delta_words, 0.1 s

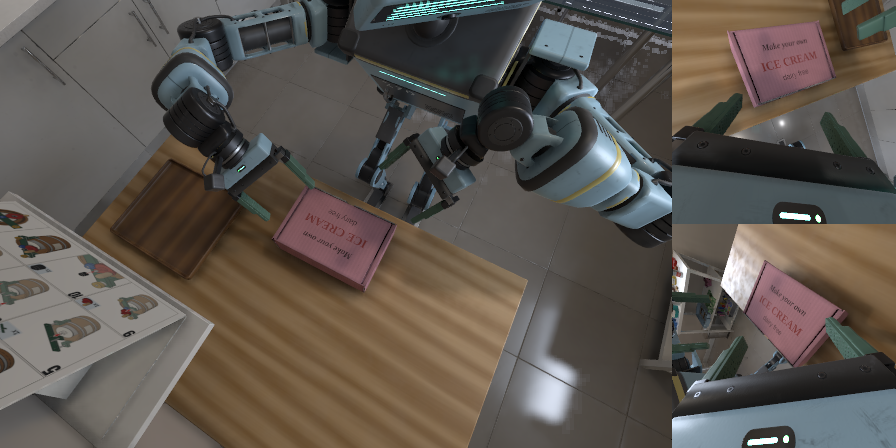R -133 549 268, 57 74 -35, -82 47 -34, 110. L 93 543 275, -59 79 -13, -47 -21 86, 110. Base. Camera 717, -6 93 36, 100 6 0

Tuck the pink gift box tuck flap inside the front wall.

R left 1 tipaway 0 L right 4 up 3 near 4 tipnear 1 cw 1 tipright 1 open 1 B500500500
